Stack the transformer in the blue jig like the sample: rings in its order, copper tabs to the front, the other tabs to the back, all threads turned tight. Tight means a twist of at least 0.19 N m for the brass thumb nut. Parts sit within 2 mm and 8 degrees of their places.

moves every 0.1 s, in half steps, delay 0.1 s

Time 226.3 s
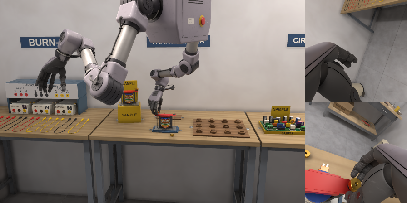C515 R507640716499600501460501408028t515525624i522568625m505569626r489540566l473538559e549558677 L397566560496595468579484442096t515512623i526395624m505394625r484394622l460398603e461554504

R497496499498438497500
R498498501498476497500
hold
hold
R500498500502506499500t500502500i500498500m500497500
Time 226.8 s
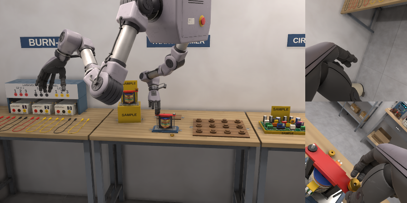C515 R506640716500600500509500400028t515525624i522568625m505569626r489540566l473538559e532553679 L397566560496595468579484442096t515512623i526395624m505394625r484394622l460398603e461554504

R500498500502516499500t500505500i500495500m500494500
R502500499500536500500i500495500m500494500
R500500500501558502500t500504500i499495500m500494499
R502502499501582502500t500499500i499495500m500495500
R502502499500602500500t501506499i500497499m500497499r500500499
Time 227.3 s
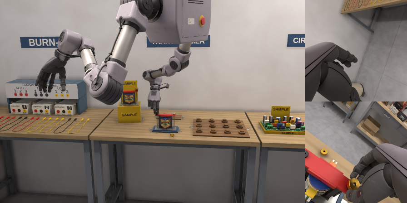C515 R506640716501600501483501402020t515529625i522564626m505563626r489540566l473538559e540556678 L397566560496595468579484442096t515512623i526395624m505394625r484394622l460398603e461554504

R502500499498608501500t502513496i500495498m500495497r500500497l500500498
R500500500499612503500t502519494i500494497m500492495
R499500498502612503500t502517495m500492496r500500497l500500497
R499498498502612503500i499492498m500490496r500500497
R497498499502610503500r500500497l500500498
